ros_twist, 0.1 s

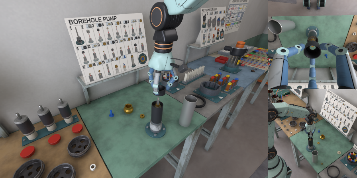R 384 -18 1053, 0 0 -100, 49 87 0, 48, tips 0 -32 147, 28 15 146, -27 16 148. Base. Camera 75 308 1336, 70 -46 -55, -57 -82 -3

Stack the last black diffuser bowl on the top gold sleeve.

twist: {linear: {x: 0.000, y: -0.002, z: -0.100}, angular: {x: -0.15, y: -0.22, z: 0.00}}
gripper: {position: 0.033}
thumb: {thumb_x: 0.000, thumb_y: 0.000, thumb_z: 0.000}
index: {index_x: 0.000, index_y: 0.000, index_z: 0.000}
middle: {middle_x: 0.000, middle_y: 0.000, middle_z: 0.000}
cmd_vel: {linear: {x: 0.000, y: 0.000}, angular: {z: 0.00}}
